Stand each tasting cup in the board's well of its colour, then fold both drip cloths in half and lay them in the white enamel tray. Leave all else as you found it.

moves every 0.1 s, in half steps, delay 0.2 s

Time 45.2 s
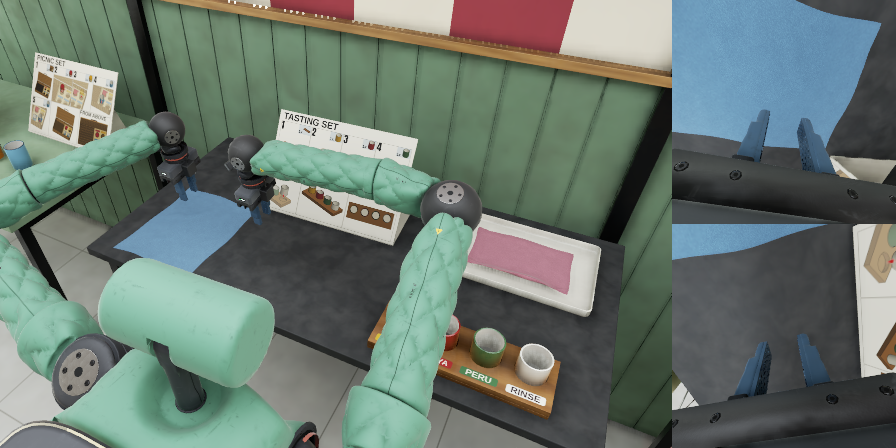C540 R444716512505599510546489588035e547654442 L389716539504600506547493588033e288683458

R397494525492500506500 L423494520494500505500
R403494525492500506500 L444494512495500504500
R421494519 L473494504
R444494512497500503500
R471496504
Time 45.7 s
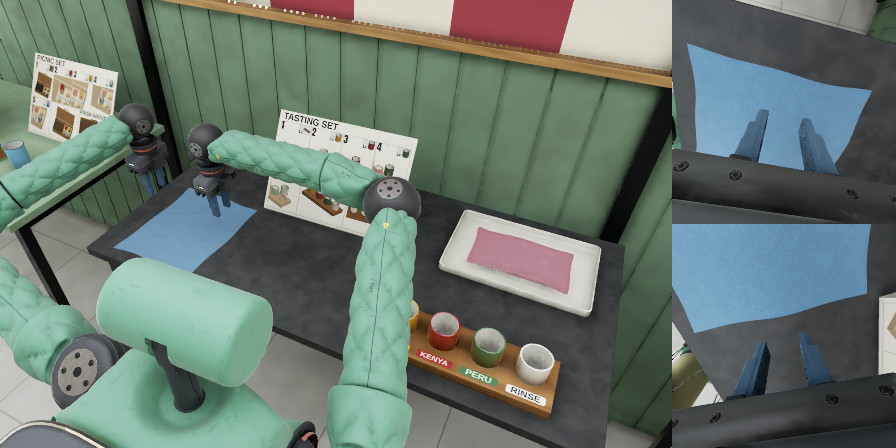C540 R416715519501600501547499588035e521659450 L368715544500600500547500589036e285687453

L504494498
hold
hold
hold
hold
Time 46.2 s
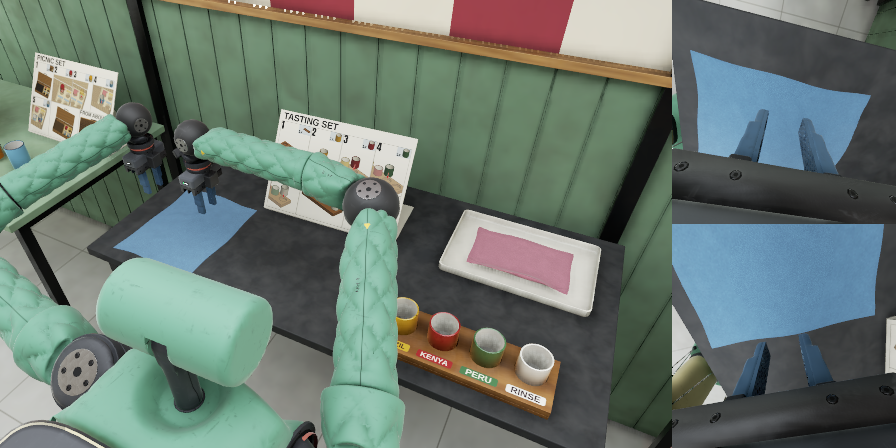C540 R411715521500600500547500588035e517660451 L368715544500600500547500589036e285687453

R502496495 L503496497
R504496494 L505494496
hold
hold
hold
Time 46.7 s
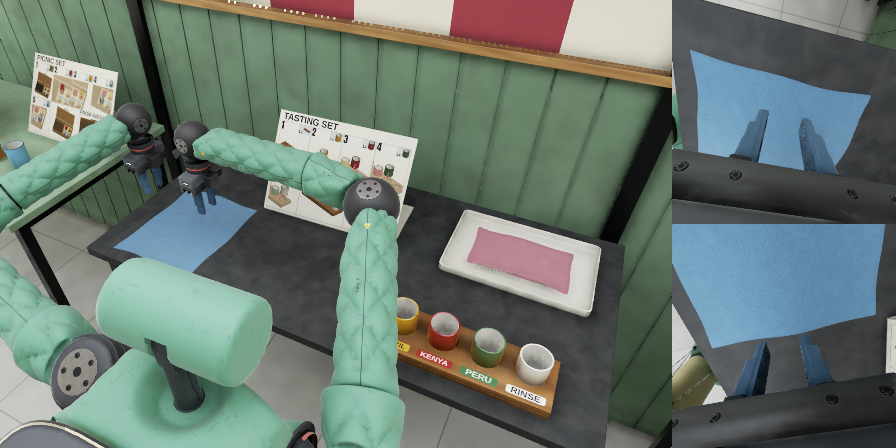C540 R411715520500600500547500588035e518660451 L368715544500600500547500589036e285687453

R501516497 L501516497
R504538498 L503538497
R504566500 L504566498
R504580500500498500500 L504580500
R504578498 L504578498
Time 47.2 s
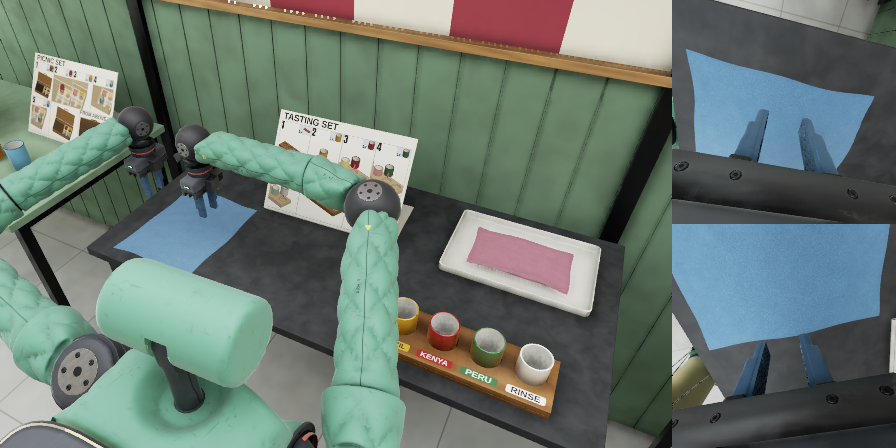C540 R411721521500600500547500588035e519664452 L369721544500600500547500589036e284688453

R503560497 L503560497
R503546497 L501544497
R503536497 L501536497
R501530497 L501530497500498500500
R501528497 L501528497
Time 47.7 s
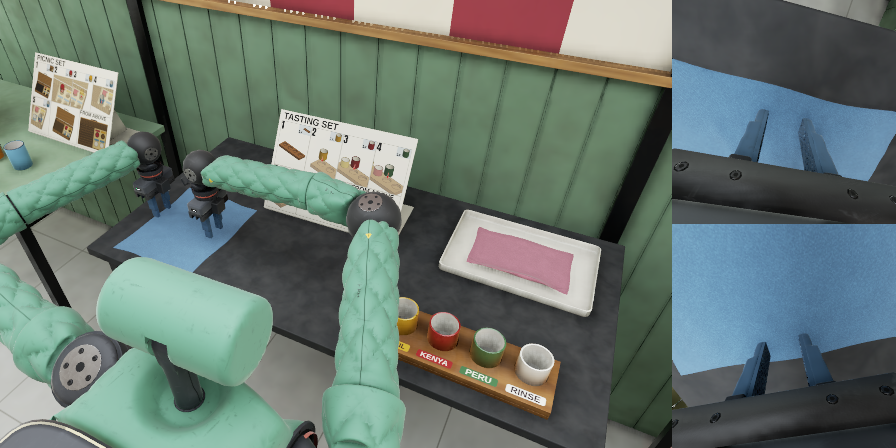C540 R412739521500600500546500589035e520672453 L369739545500600500547500589036e283691452

R501516497500502500500 L501514497502502499500
R502504499500504500490 L501506497500504500490
R502504499500504500500 L501504497500504500490
R502504499500502500490 L502504499500502500490
R501504497500502500490
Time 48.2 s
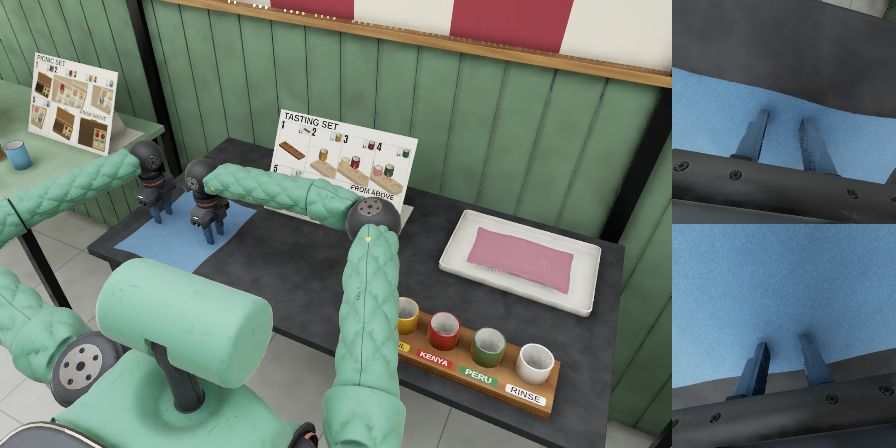C540 R412743521500600500547500588030e519674454 L369743544500600500547500588036e283692452

R501504497500502500490 L502504499500502500490
R500504500500502500491 L502504499500502500490
R500502500500502500492 L502502499499502498490
R501500497500502500495 L501500497499502498491
L501498497500502500491
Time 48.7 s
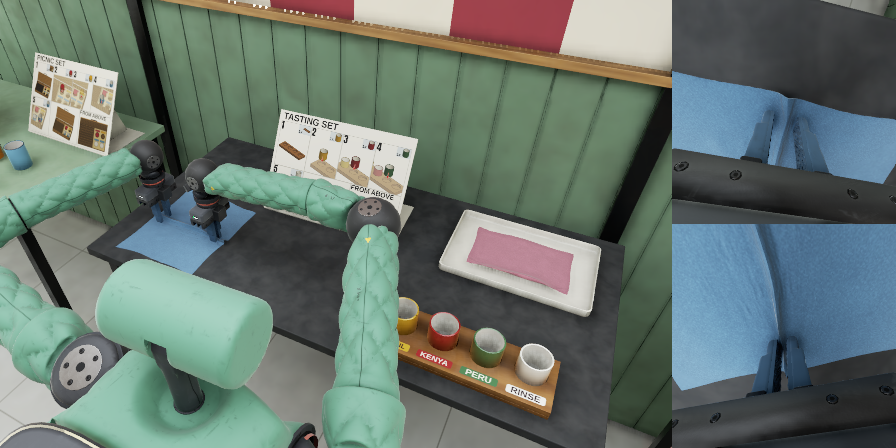C540 R412743521500600500549500587007e519674454 L369743544500600500549500587018e284692452

R499496498 L501498497500502500495
L500494496
R499492498 L500492496
R501486497 L502488495
R501480497 L503480497
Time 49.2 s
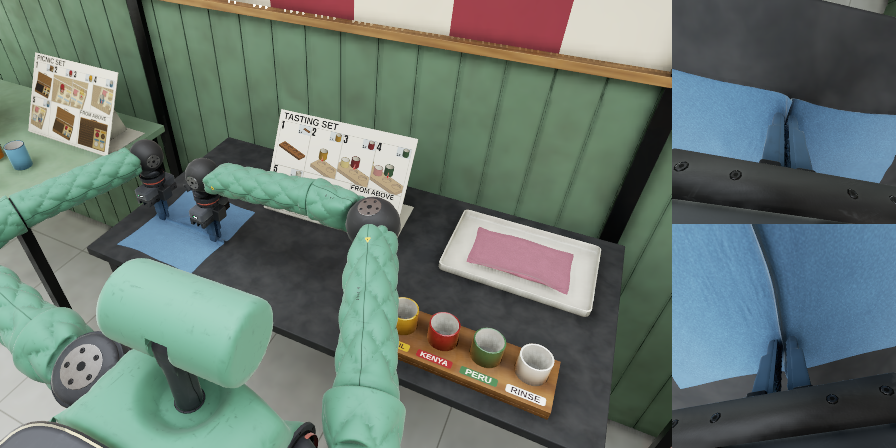C540 R412743521500600499549500587002e519674454 L369743545500600500550500587002e283692452

R500476496 L503474497
R498474496 L503472497
R499474498 L503474497
R499478498 L503476497
R499480498 L503480497
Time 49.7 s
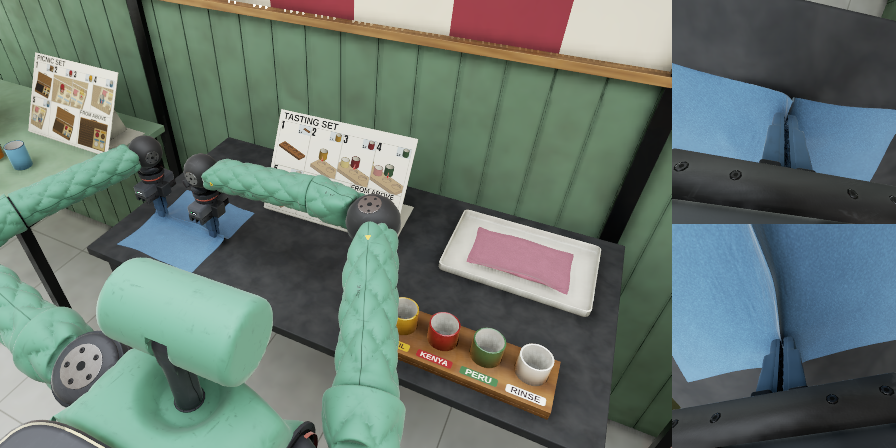C540 R412738521500600500549500587002e519671453 L370738544500600500550500587002e284691452

L501486497
L501492497
hold
hold
R505460496502500499500 L505462496e509488509
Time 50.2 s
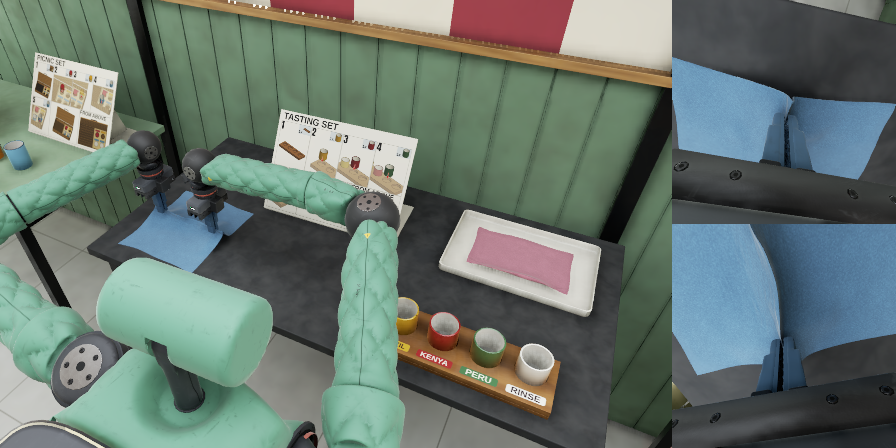C540 R411736521500600500549500587002e519670453 L370736544500600500550500587002e284691452

R513424494 L512424492502500499500e509480511
R524396491502500499500 L524394489e515472519
R537392485504500498500 L535390486504498498500
R550390484504500498500 L551390486
R561400481504500498500 L561400481504500498500
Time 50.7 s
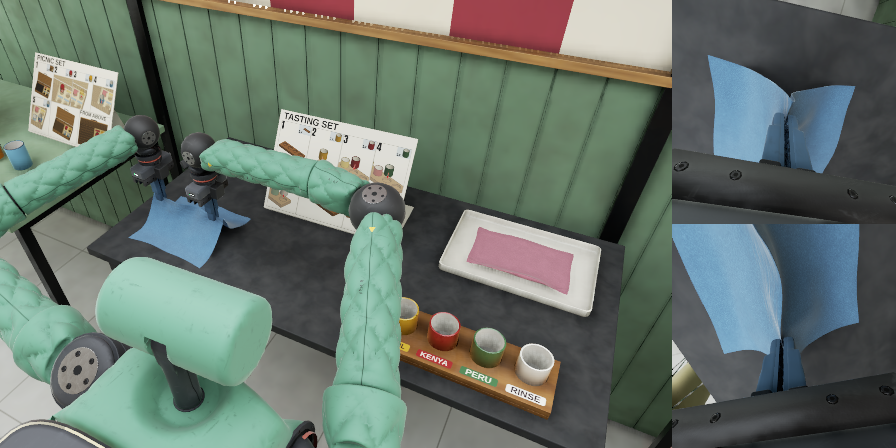C540 R416718520501600502549498587002e523660450 L374718543501600501549498587002e286686455

R578416477504500498500e551460477 L578414477504500498500
R589432472503500497500e564464471 L589432472505500497500e540456539
R599450470503500497500 L600452469e543458542
R607470469504500498500 L606468467504500498500e546460543
R613486468504500498500 L612484466504500498500e552464546
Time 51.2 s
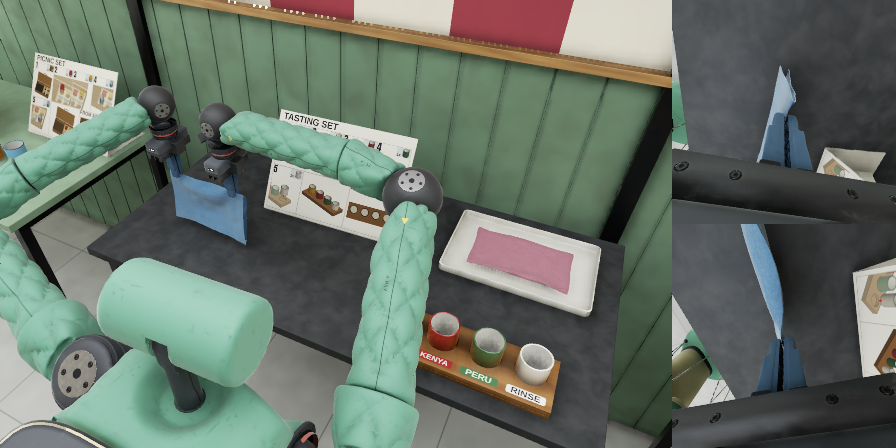C540 R437698514503600505549494587002e541647442 L395698537503600505549494587002e295675464

R617492466 L616492464504500498500e554464546
R616494464501500497500 L616496464e562464549
R613496463501500497500 L613496463501500497500e566466549
R613496464504500498500 L614496465503500497500e571466549
R614496465504500498500 L614496465e577464548
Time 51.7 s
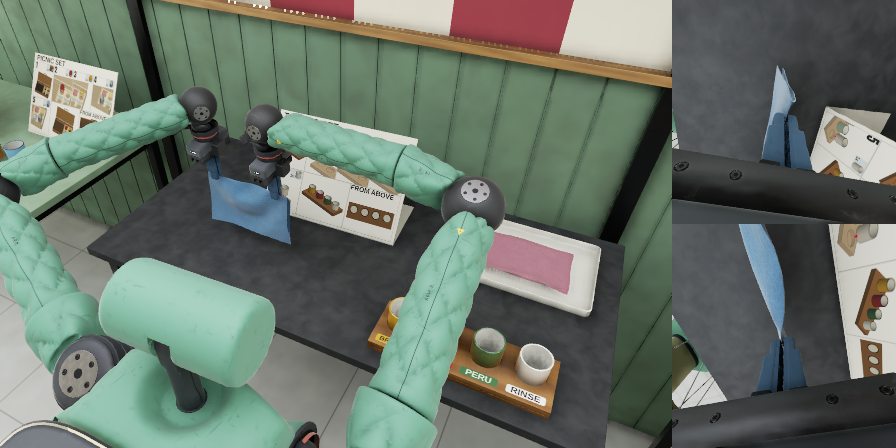C540 R466696506504600508549491587002e568646429 L425696529503600507549492587002e309665475

R612496466 L612494466504500498500
R614496465501500497500 L616496464504500498500
R612498466502500499500 L614496465503500497500e588470543
R616496464504500498500 L616496464503500497500e594468543
R616496464 L616494464e600470540
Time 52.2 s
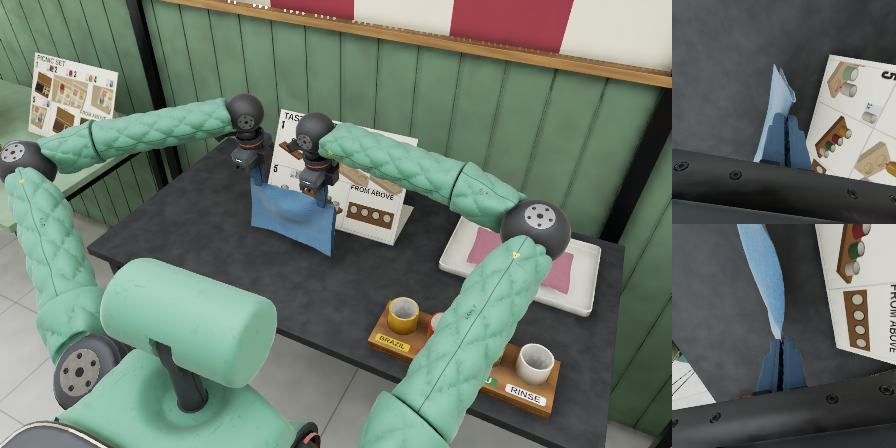C540 R496696498505599510549489587002e591649413 L454696521505599510549489587002e330655487

R614494465503500497500 L613494463504500498500e603474538
R612498466 L610496467e604478534
R612496466503500497500 L612496466503500497500e608478530
R616496464504500498500 L616498464503500497500e614480527
R614496465504500498500 L612494466504500498500e614484523
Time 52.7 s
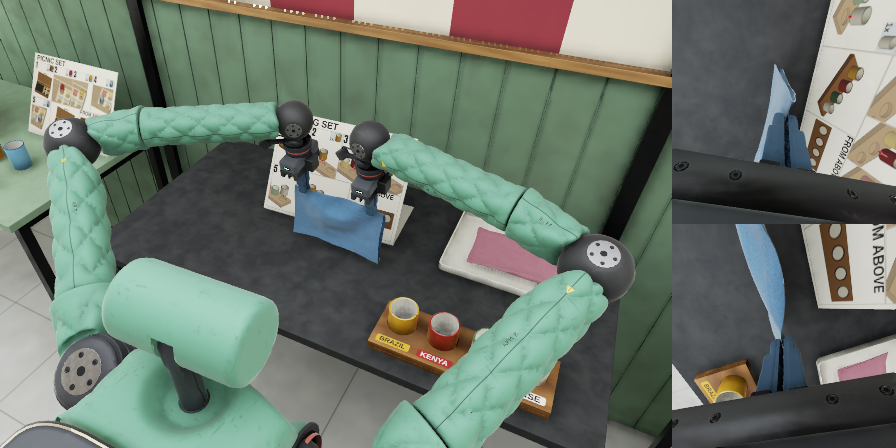C540 R527696490507599513548486586002e610653392 L485696513506599512548486586002e355646495

R612496466 L611494464504500498500e617486519
R610498467502500499500 L612496466e617488515
R610494467504500498500 L612496466503500497500e617490510
R614496465503500497500 L614498465503500497500e622494506
R614496465503500497500 L614496465504500498500e622498501
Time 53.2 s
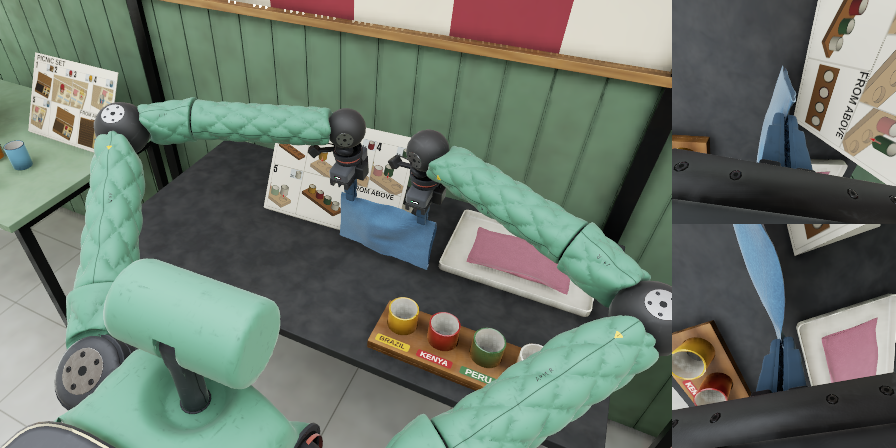C540 R557696482507599515548483586002e624658371 L515696505508599515548483586002e384640498

R610496467 L610496467504500498500e620500498
R613494468504500498500 L610496467503500497500e620502493
R608496468503500497500 L607496469503500497500e616504489
R609496470503500497500 L609496470505500496500e620508482
R608496472503500497500 L610496471e620512478
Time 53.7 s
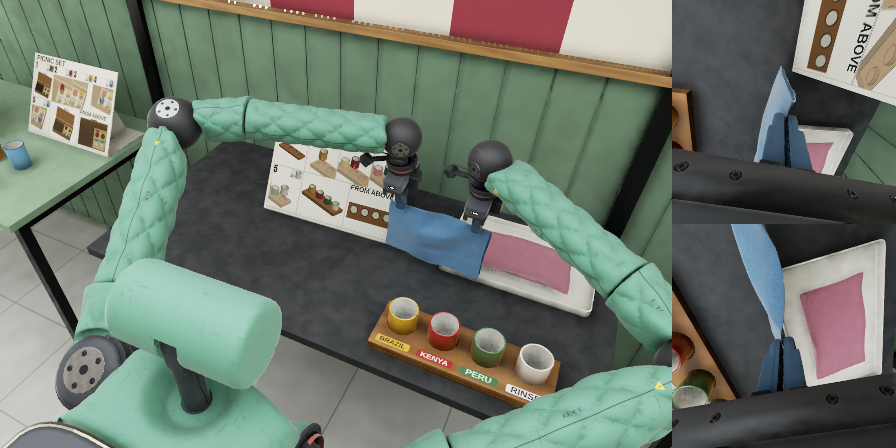C540 R587696473509598518548480586002e632664350 L545696496509598517548481586002e414637496

R614496474505500497500 L611496473505500497500e622516473
R613496479505500497500 L613496477505500497500e622518468
R614496485505500496500 L614496485506500495500e620520465
R611494497506500495500 L613494497506500495500e619524461
R605494518508500494500 L603494519508500494500e608530462
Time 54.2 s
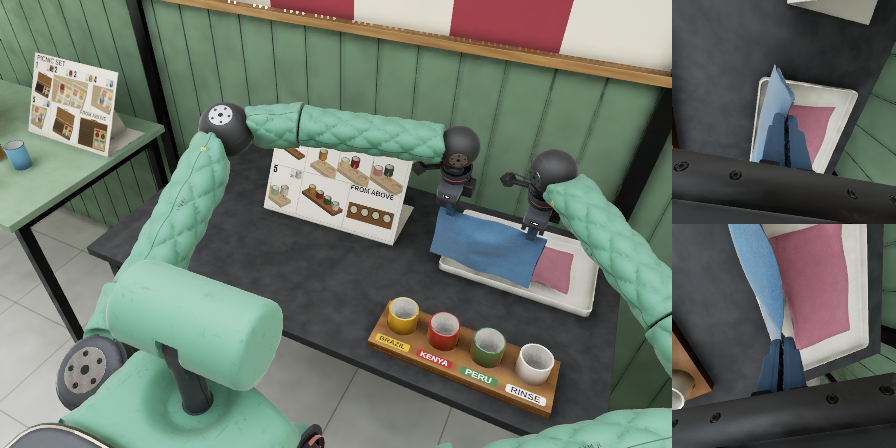C540 R618697468511597521547476585002e636669335 L576696490511597521547476585002e443637488

R598496541508500494500 L595496540510500493500e601538462
R582498568512500492500 L581498571512500492500e589542468
R568498592516500491500 L570500591514500492500e580546472
R556498604517500490500 L556500604517498490500e571548476
R551502606517500490500 L549502603519498489500e566552476
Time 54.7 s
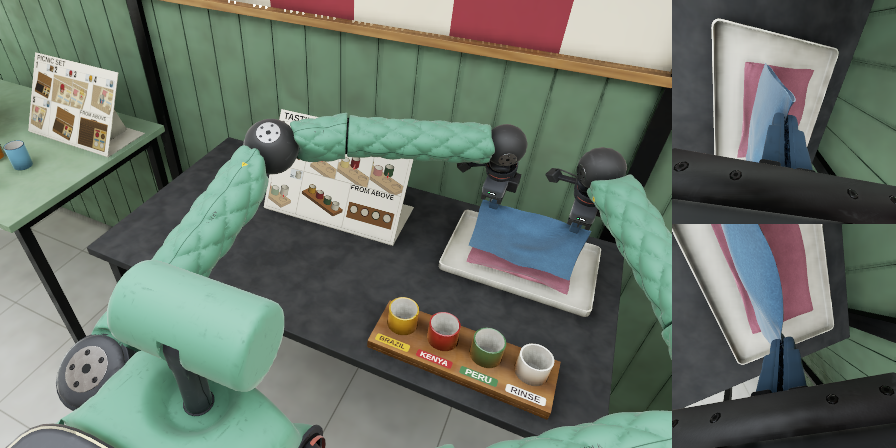C540 R643697481515594530545467583002e635671341 L601696503515594529546467583002e464643480

R544502596517500490500 L542502595519500489500e561550479
R532502575516500491500 L532502575516500492500e554550479
R516498543 L516500543511500495500e543538484
R501496517505498497500 L501496517
hold
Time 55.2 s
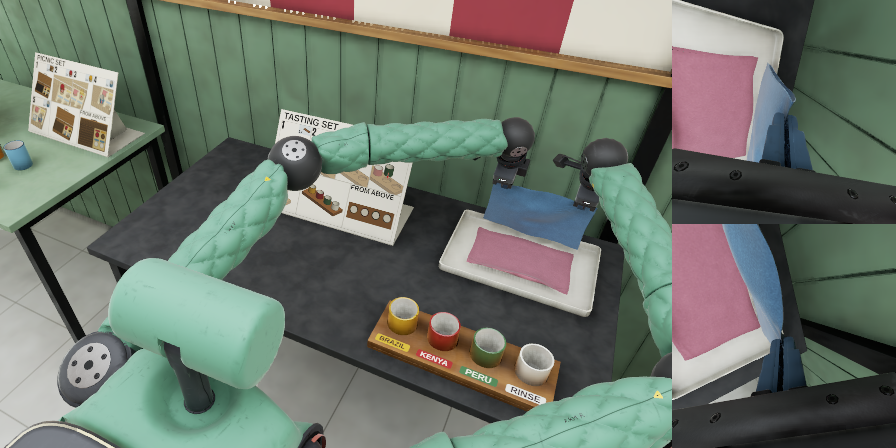C540 R654699502521589541543454578002e632672355 L612699524521589541543454578002e475650476

R495492498502500499500
hold
hold
R496498502 L496498502
R495496503 L495498503
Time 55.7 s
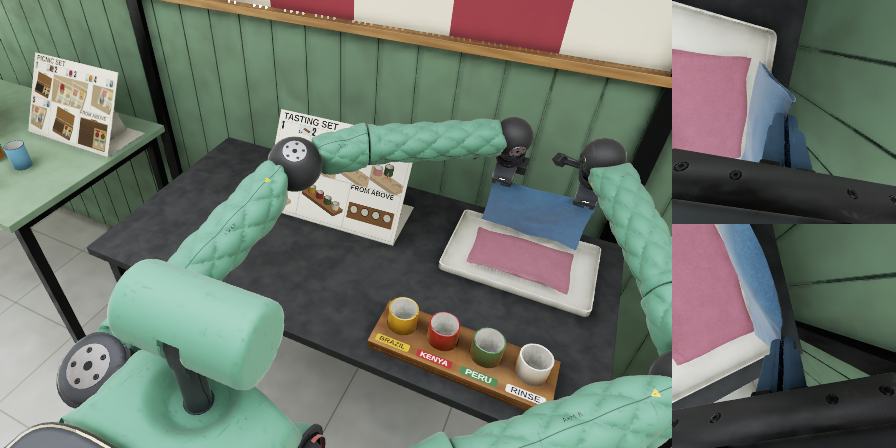C540 R654699503521588542542453578002e633672355 L612698525521588542542453577002e474650476

hold
R494494501
R496494500 L496496500
hold
hold
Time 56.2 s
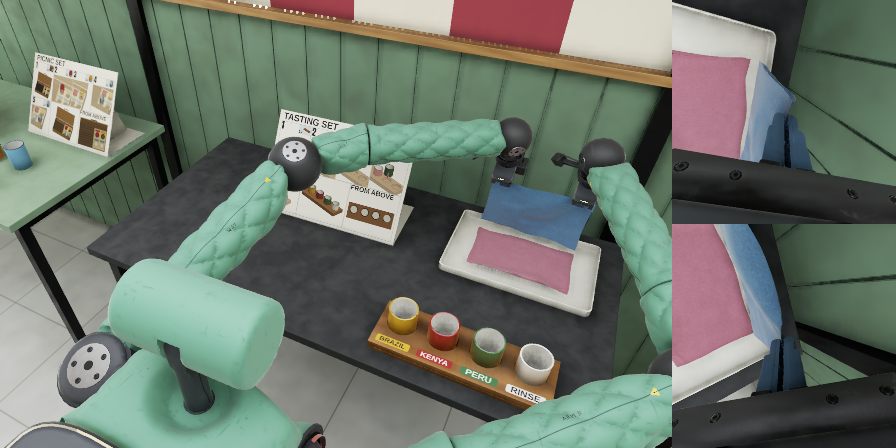C540 R653699503521588542542453578002e632672355 L611699525521588542542453577002e474650476

hold
hold
R493512494504500498500 L493512494504500498500
R490530487507500497500 L488532488507500497500
R485544472509500496500 L481544473508500494500
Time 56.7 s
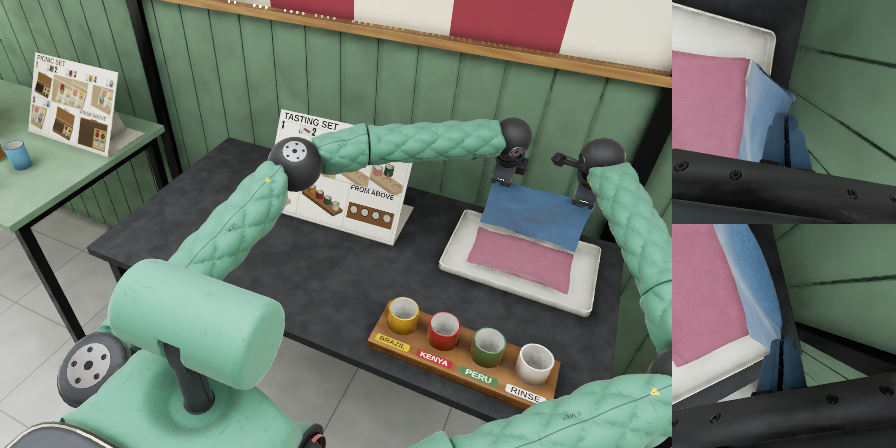C540 R653700503522588543542452577002e633672355 L611700525522588543542452577002e473650477

R477544460511500495500 L477542460510500493500e485508516
R472544449511500495500 L470542450511500495500e485502511
R471540447511500495500 L469540446511500495500e489504509
R471546447509500496500 L469546446508500494500e493506508
R470546450509500496500 L470546450508500494500
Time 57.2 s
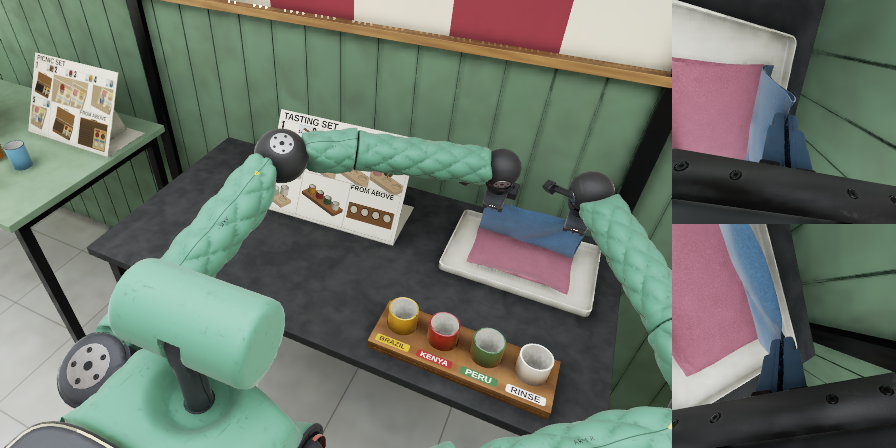C540 R648713493526582551540443572002e637680339 L605712515526582551540443572002e465647481

R470546450510500493500 L470546450509500496500
R471546447510500493500 L470548448509500496500
R471544447511498495500e503524448 L471544447511500495500
R471544447509498496500 L470544448511500495500
R470546445511500495500 L469546446509500496500e515510495
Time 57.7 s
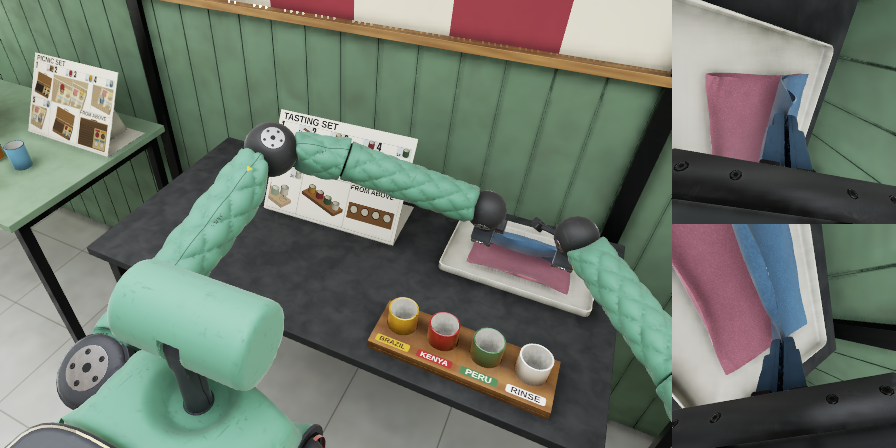C540 R641726479530576558537435566002e639686322 L599725501530576558537435566002e461644483

R471546447509500496500 L470544450508500494500e518512496
R475538456509500496500 L475538456509500496500e520514495
R481524469505500497516 L481526467505500497516e518516496
R489510481504500498500 L487512482e516518497
L492500493502500499500
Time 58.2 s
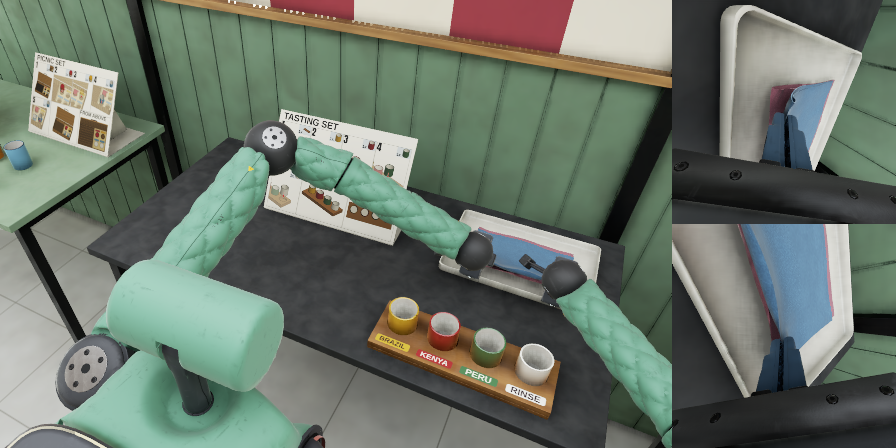C540 R635737467532570564534428561002e638691308 L592736489533570564534428561002e462643482

R497494497 L495492498
R496490495 L495490494
R491480484 L491482484
R486466475500500500506 L486468475500500500506
R481444469 L481444469
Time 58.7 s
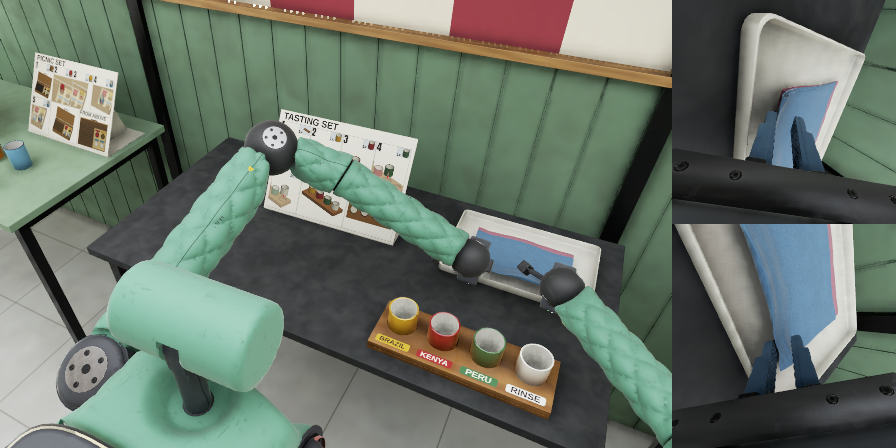C540 R635736465532569564534428561018e638692305 L591736487533569564534428560018e461642481

R479424468500500500511 L480424467500500500511e492468488
R478410466 L480410465e489460485
R480406465499500498510 L480408465500500500510e488460483
R477416460 L477418460e489466485
R476426456500500500505 L475428454498498501505e491468484
